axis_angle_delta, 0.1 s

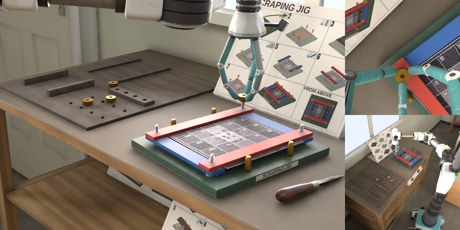R 623 -476 81, 0 0 -100, -100 1 0, 21, tips 0 -17 199, 15 9 199, -15 9 199. Base. Camera -529 -984 508, 80 49 -36, 52 -85 0

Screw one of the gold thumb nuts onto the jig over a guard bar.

position: -0.1 0.0 -0.5; gripper: 0.6; thumb: 0.0 1.3 -0.4; index: -1.4 -1.0 -0.5; middle: 1.4 -1.2 -0.6
base: 0.0 0.0 0.0
